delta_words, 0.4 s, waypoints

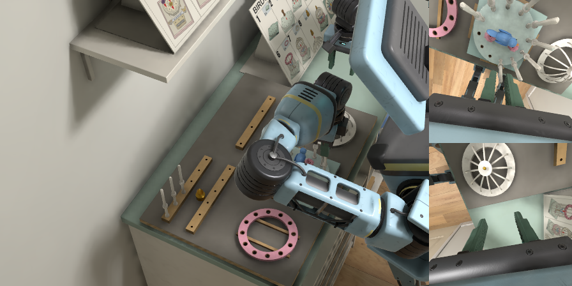R 283 1218 1274, 0 100 0, -88 0 48, 52. L 207 1232 994, 1 100 0, 34 0 94, 17. Base. Camera 2196, -5 77 64, 100 6 0

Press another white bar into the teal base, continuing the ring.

R right 0 L left 54 up 69 near 8 tipaway 0 open 7
